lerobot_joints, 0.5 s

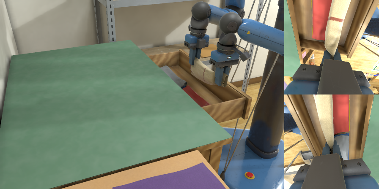R joints -26 -17 126 -1 -106 -64, 312 -109 837, 6 0 -100, 100 -2 6, 13. L joints -27 -14 124 -1 -108 -64, 315 98 837, 2 0 -100, -100 2 -2, 12. Torso joints 687. Base. Camera 917 842 1312, -30 -81 -50, -93 36 -2
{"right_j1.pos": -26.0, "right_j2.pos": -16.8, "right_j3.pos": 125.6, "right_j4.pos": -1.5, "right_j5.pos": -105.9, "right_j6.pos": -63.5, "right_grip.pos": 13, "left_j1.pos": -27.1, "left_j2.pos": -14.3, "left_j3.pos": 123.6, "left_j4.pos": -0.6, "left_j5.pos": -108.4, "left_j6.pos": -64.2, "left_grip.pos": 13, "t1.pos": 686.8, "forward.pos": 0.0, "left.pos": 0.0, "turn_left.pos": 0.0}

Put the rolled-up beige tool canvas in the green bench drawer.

{"right_j1.pos": -24.1, "right_j2.pos": -23.3, "right_j3.pos": 124.9, "right_j4.pos": -0.5, "right_j5.pos": -101.0, "right_j6.pos": -65.0, "right_grip.pos": 7, "left_j1.pos": -34.8, "left_j2.pos": -17.3, "left_j3.pos": 120.5, "left_j4.pos": 0.6, "left_j5.pos": -104.1, "left_j6.pos": -56.1, "left_grip.pos": 7, "t1.pos": 686.8, "forward.pos": 0.0, "left.pos": 0.2, "turn_left.pos": 0.0}
